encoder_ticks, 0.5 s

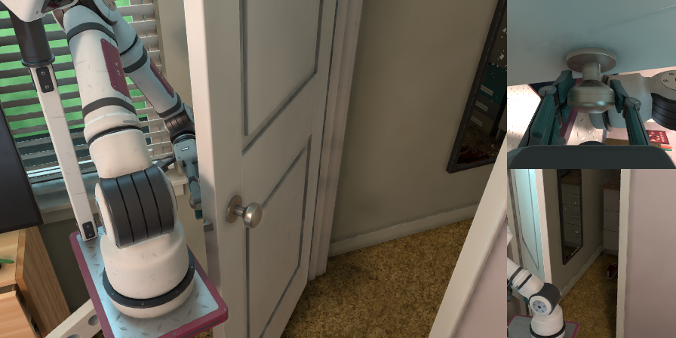R joints -86 49 -34 126 -5 79 78, 451 109 927, -23 -93 -29, -31 -21 93, 51. Torso joints 372. Camera 172 -593 1560, 41 70 -59, 86 -50 0
1066,2606,1659,3486,1993,2948,2930,51,372

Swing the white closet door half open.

1062,2593,1665,3421,1993,3010,2917,120,372
